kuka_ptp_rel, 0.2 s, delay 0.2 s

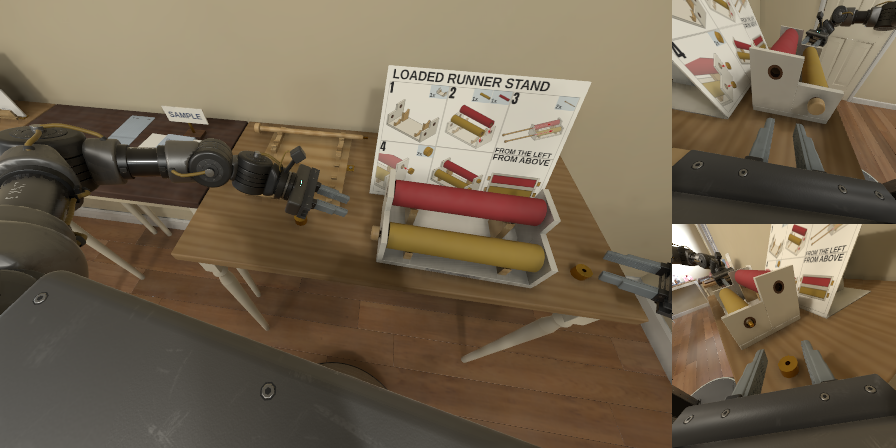R joints 33 70 -38 79 -50 51 -147, 515 -426 52, 34 89 -29, 93 -36 0, 48. L joints 70 57 -94 114 -14 13 -120, 493 129 64, 18 -91 -37, -98 -17 -7, 27. Torso joints 645. Base. Camera 119 23 525, 56 18 -81, 31 -95 0

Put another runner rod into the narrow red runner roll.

R: PTP_REL {A1 0.21, A2 -0.08, A3 -0.22, A4 -0.27, A5 -0.13, A6 0.12, A7 -0.17}
L: PTP_REL {A1 3.80, A2 -0.26, A3 -0.39, A4 -6.64, A5 -5.26, A6 2.86, A7 -2.95}
